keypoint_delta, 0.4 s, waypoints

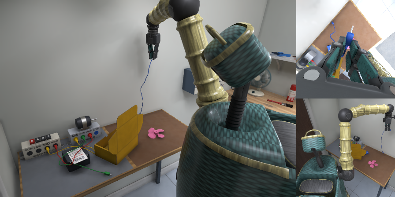R 43 282 1299, 5 99 11, 89 1 -46, 13. Base. Camera 820, 1 42 91, 100 -3 0

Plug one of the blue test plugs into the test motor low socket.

R487501425505500492485500511 B500500500
